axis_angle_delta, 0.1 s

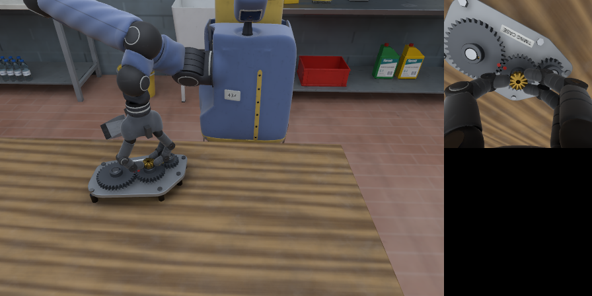R 635 -268 934, 0 0 -100, -64 77 0, 23, tips 0 -25 158, 15 19 160, -15 20 160. Base. Camera 1334 2 1546, -79 -7 -61, -8 100 0

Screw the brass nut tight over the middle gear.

position: 0.1 0.0 0.1; rotation: 0.00 0.00 -1.00 23.5; gripper: 0.8; thumb: 0.0 0.9 -0.4; index: 0.0 -0.7 -0.3; middle: 0.0 -0.8 -0.4
base: 0.0 0.0 0.0
